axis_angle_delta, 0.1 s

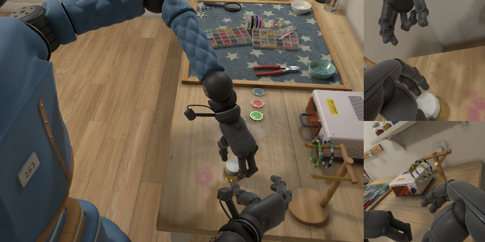R 636 -3 135, -16 85 -50, 98 18 -1, 72, tips 17 3 123, 28 91 125, 6 91 125, -13 40 67. L 598 110 56, 0 1 -100, -67 75 1, 51, tips 17 -13 123, 27 -80 125, 6 -80 125, -13 -40 63. Camera 512 -411 742, -7 70 -71, 100 9 -1

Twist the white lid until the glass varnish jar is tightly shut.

right position: -0.2 0.8 -2.1; rotation: 0.53 0.06 0.85 2.2; gripper: 7.1; thumb: 0.0 0.0 0.1; index: 0.0 0.0 0.0; middle: 0.0 0.0 0.0; ring: 0.0 0.0 0.0
left position: 0.1 0.0 -0.1; rotation: -0.02 0.01 1.00 13.3; gripper: 5.1; thumb: 0.0 0.0 0.0; index: 0.0 0.0 0.0; middle: 0.0 0.0 0.0; ring: 0.0 0.0 0.3
